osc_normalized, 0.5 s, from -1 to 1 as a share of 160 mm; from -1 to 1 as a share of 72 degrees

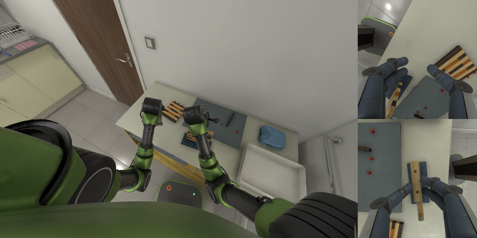R 447 -66 221, -6 -31 -95, -99 16 1, 12, tips 0 -15 145, 12 13 147, -12 13 147. L 480 221 190, 0 0 -100, 97 26 0, 35, tips 0 27 145, 12 -25 146, -12 -25 147. Base. Camera 102 16 835, 53 11 -84, 21 -98 0

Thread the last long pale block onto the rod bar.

[-0.001, 0.003, -0.056, 0.000, 0.000, 0.000, 1.00, 0.000, 0.000, 0.000, 0.000, 0.000, 0.000, 0.000, 0.000, 0.000, 0.000, 0.000, 0.000, 0.000, 0.000, 0.000, 0.44, 0.000, 0.000, 0.000, 0.000, 0.000, 0.000, 0.000, 0.000, 0.000, 0.000, 0.000, 0.000]
